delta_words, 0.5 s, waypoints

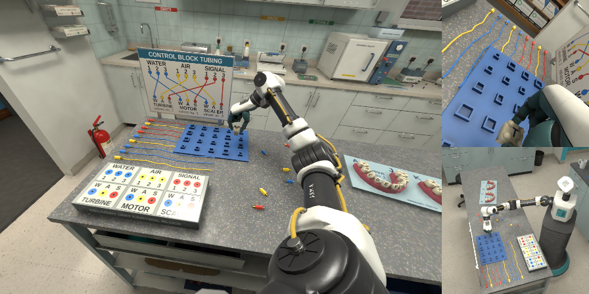R 96 402 625, 0 100 1, -97 0 22, 13, tips 15 28 124, 16 67 125, 7 45 63, -10 42 56, -22 42 51. Base. Head -46 35. Camera 1385, 4 63 77, 100 -6 0

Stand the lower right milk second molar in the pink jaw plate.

R right 15 down 5 near 20 ccw 15 close 13t501515496i502486496m500500500r500500500l501499500 B500500500
